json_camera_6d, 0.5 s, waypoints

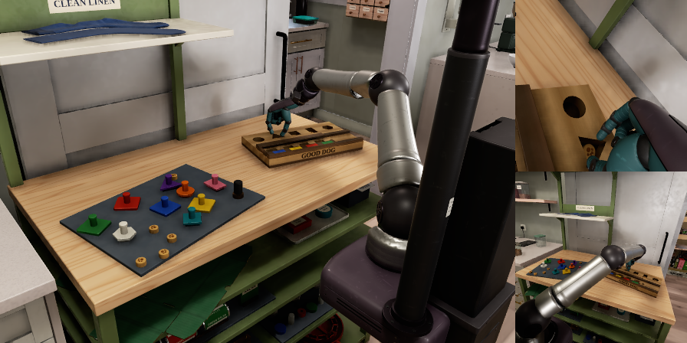R 68 -139 1546, -6 88 47, -90 -25 36, 12, tips 15 28 124, 15 66 125, 7 44 71, -10 40 62, -21 39 57. Base. Camera 625, 2 -89 -45
{"arm": {"position": [0.068, -0.139, 1.546], "rotation": [-0.430, 0.397, -0.811, -0.900, -0.251, 0.355], "gripper": 0.012, "thumb": [0.015, 0.028, 0.124], "index": [0.015, 0.066, 0.125], "middle": [0.007, 0.044, 0.071], "ring": [-0.010, 0.040, 0.062], "little": [-0.021, 0.039, 0.057]}, "base": [0.000, 0.000, 0.000]}

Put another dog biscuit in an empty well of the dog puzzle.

{"arm": {"position": [0.065, -0.148, 1.538], "rotation": [-0.430, 0.397, -0.811, -0.900, -0.251, 0.355], "gripper": 0.017, "thumb": [0.015, 0.025, 0.124], "index": [0.015, 0.069, 0.125], "middle": [0.007, 0.044, 0.074], "ring": [-0.010, 0.040, 0.066], "little": [-0.021, 0.039, 0.059]}, "base": [0.000, 0.000, 0.000]}
